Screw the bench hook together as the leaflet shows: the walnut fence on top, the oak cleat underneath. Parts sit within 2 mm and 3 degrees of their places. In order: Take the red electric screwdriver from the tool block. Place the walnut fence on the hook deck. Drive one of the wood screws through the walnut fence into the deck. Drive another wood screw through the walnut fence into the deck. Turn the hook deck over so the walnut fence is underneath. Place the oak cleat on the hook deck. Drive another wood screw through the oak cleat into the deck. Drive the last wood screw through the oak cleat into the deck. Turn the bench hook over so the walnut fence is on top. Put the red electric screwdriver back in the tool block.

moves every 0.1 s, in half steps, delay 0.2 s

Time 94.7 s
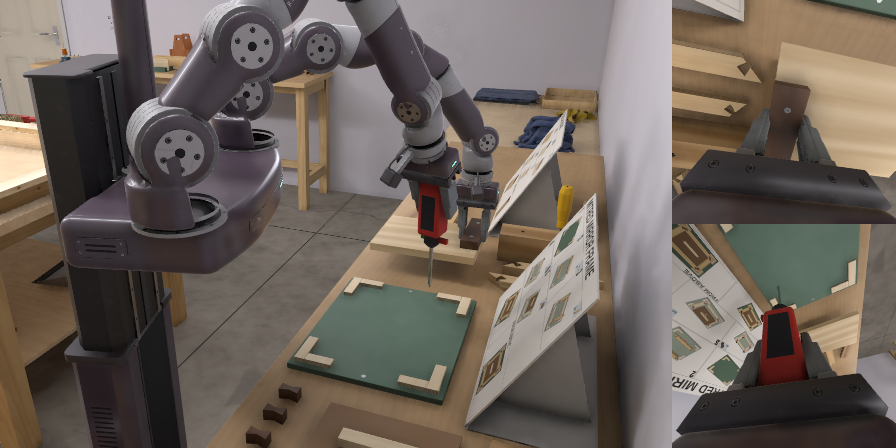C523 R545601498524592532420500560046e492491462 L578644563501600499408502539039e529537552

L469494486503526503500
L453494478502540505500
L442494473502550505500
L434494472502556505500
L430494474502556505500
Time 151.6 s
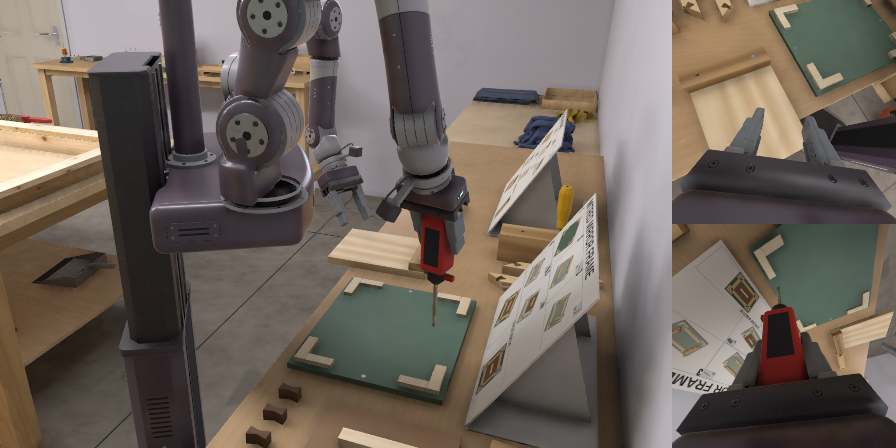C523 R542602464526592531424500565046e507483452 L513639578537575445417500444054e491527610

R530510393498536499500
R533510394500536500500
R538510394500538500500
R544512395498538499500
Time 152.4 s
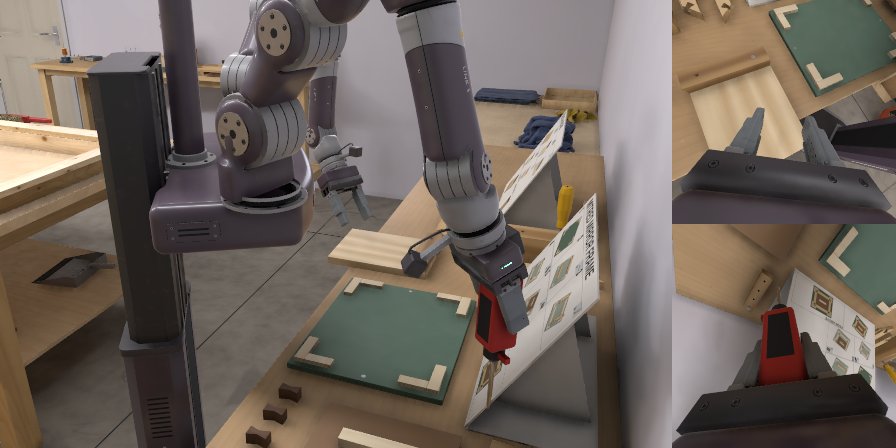C523 R557608419537592513468500595046e513492429 L513639578537575445417500444054e491527610

R586516452498510499500
R577512476
R558506494
R530500501501502498500
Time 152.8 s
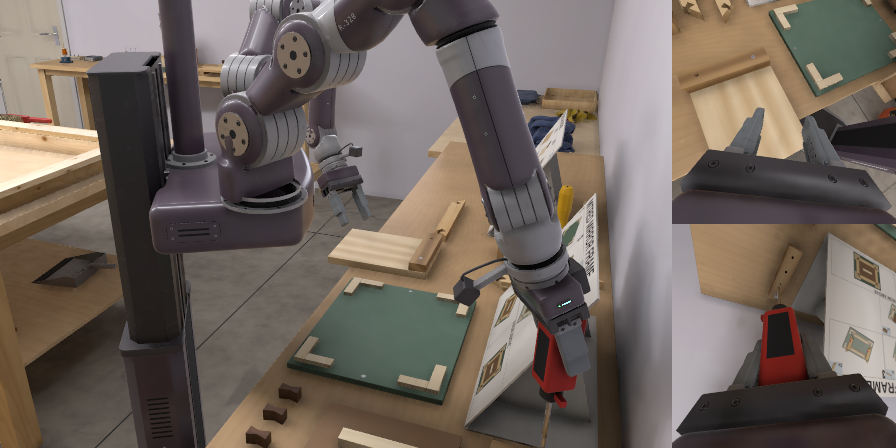C523 R575614404538592506484500599046e523503424 L513639578537575445417500444054e491527610

hold
hold
hold
hold
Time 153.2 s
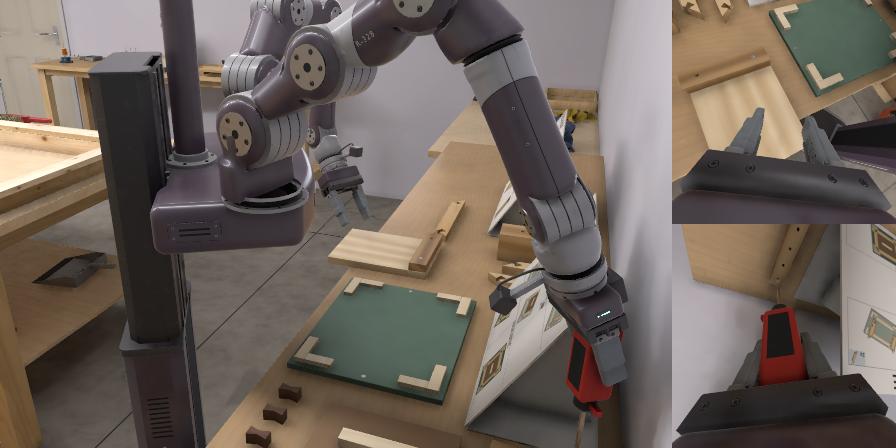C523 R581614403539592506485500599046e525505424 L513639578537575445417500444054e491527610

hold
hold
hold
R497496501
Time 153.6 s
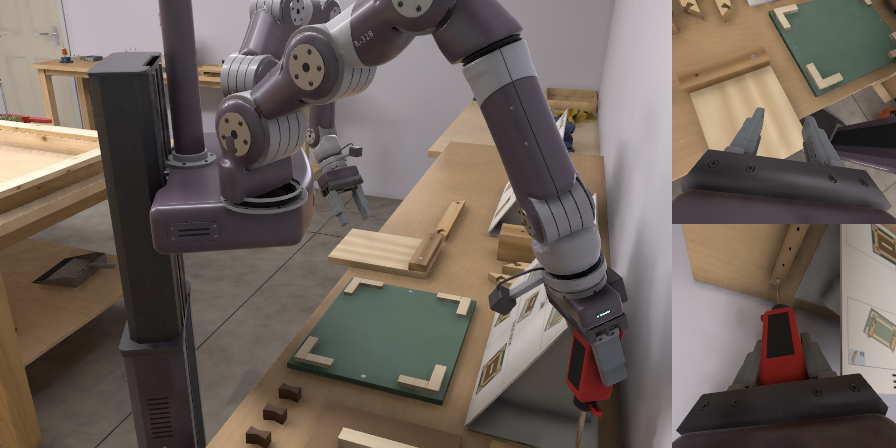C523 R581614403539592506485500599046e525505424 L513639578537575445417500444054e491527610

hold
hold
R499496502
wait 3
R490504502
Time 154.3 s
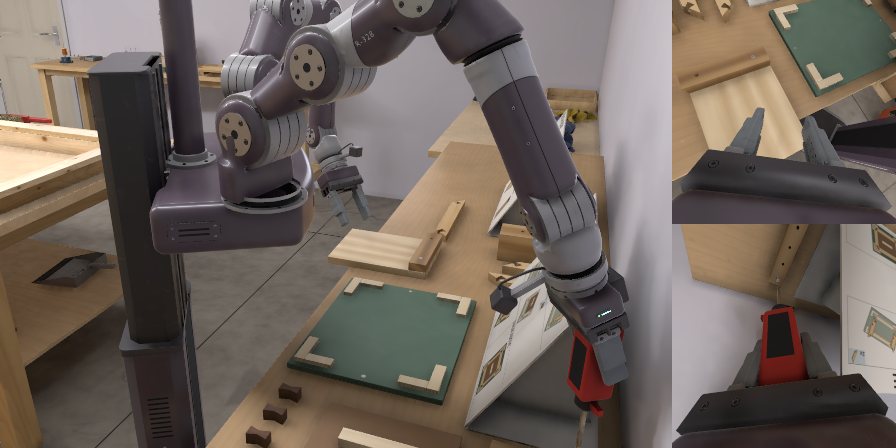C523 R582614404539592506485500599046e525505424 L513639578537575445417500444054e491527610

R486512502
R488512501
R493510501
R497510501
R497508501
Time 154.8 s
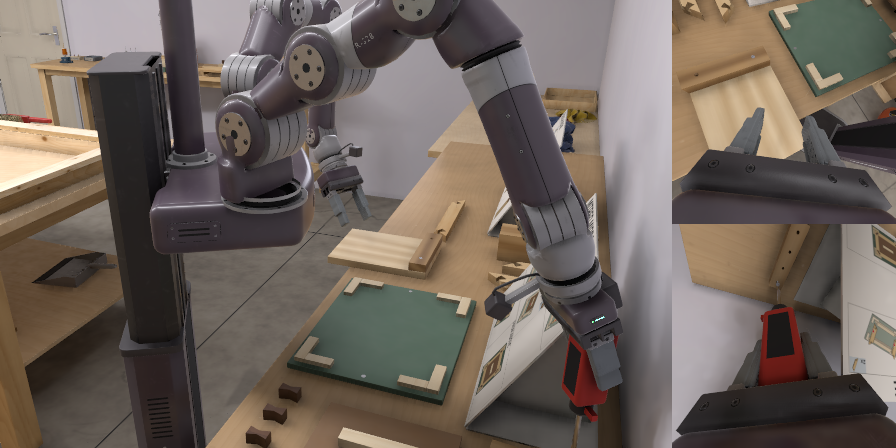C523 R580617404539592506485500599046e526506423 L513639578537575445417500444054e491527610

hold
R499508502500500500500
R500504500
hold
